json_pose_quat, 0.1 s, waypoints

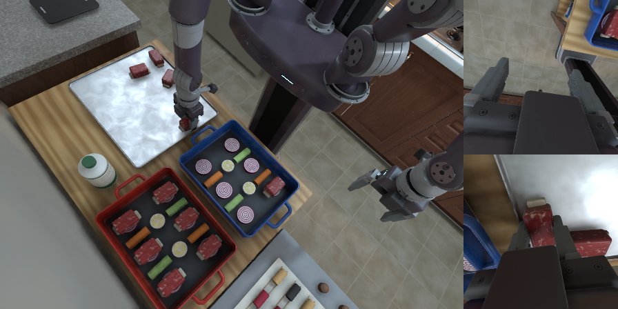R 350 -113 31, -1 0 -100, 0 -100 0, 38. L 216 446 231, 0 0 -100, 1 -100 0, 94. Base. Camera 638 256 774, -38 -21 -90, -72 67 15
{"right": {"position": [0.350, -0.113, 0.031], "rotation": [0.001, 1.000, 0.000, -0.004], "gripper": 0.038}, "left": {"position": [0.216, 0.446, 0.231], "rotation": [0.001, 1.000, 0.006, -0.002], "gripper": 0.094}, "base": [0.000, 0.000, 0.000]}

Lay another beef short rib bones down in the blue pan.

{"right": {"position": [0.350, -0.113, 0.045], "rotation": [0.001, 1.000, 0.000, -0.003], "gripper": 0.035}, "left": {"position": [0.216, 0.445, 0.231]}, "base": [0.001, 0.000, -0.001]}
